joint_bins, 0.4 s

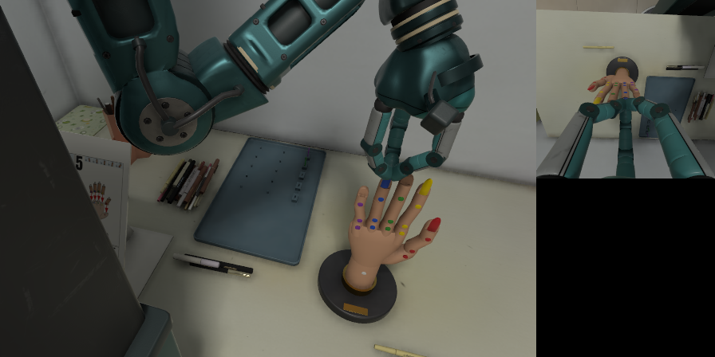R joints 55 1 127 -38 -104 -137, 189 -283 286, -5 0 -100, 45 89 -2, 0, tips 0 -5 151, 5 3 151, -7 4 152. Torso joints 837. Base. Camera -163 -214 553, 72 19 -67, 28 -96 3

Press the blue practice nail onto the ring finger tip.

128 126 121 128 134 132 35 129 129 126 128 124 125 126 130 130 128 128 128 128
